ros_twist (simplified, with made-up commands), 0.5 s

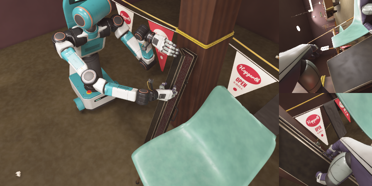R 724 227 643, -57 78 -26, 82 54 -16, 40, tips 15 20 122, 21 75 123, 4 75 123, -12 76 119, -28 77 107. L 670 287 840, 55 76 -35, -84 48 -27, 93, tips 15 25 115, 21 -118 110, 3 -119 114, -12 -120 110, -29 -115 88. Camera 1444 -438 1583, -59 37 -72, 55 83 -3

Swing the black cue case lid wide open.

right_twist: {linear: {x: 0.000, y: 0.000, z: 0.000}, angular: {x: 0.00, y: 0.00, z: 0.00}}
right_gripper: {position: 0.040}
right_thumb: {thumb_x: 0.000, thumb_y: 0.000, thumb_z: 0.000}
right_index: {index_x: 0.000, index_y: -0.002, index_z: 0.000}
right_middle: {middle_x: 0.000, middle_y: 0.000, middle_z: 0.000}
right_ring: {ring_x: 0.000, ring_y: 0.000, ring_z: 0.000}
right_little: {little_x: 0.000, little_y: 0.000, little_z: 0.000}
left_twist: {linear: {x: -0.041, y: 0.028, z: 0.190}, angular: {x: -0.20, y: -0.32, z: 0.10}}
left_gripper: {position: 0.093}
left_thumb: {thumb_x: 0.000, thumb_y: 0.000, thumb_z: 0.000}
left_index: {index_x: 0.000, index_y: 0.000, index_z: 0.000}
left_middle: {middle_x: 0.000, middle_y: 0.000, middle_z: 0.000}
left_ring: {ring_x: 0.000, ring_y: 0.000, ring_z: 0.000}
left_little: {little_x: 0.000, little_y: 0.000, little_z: 0.000}
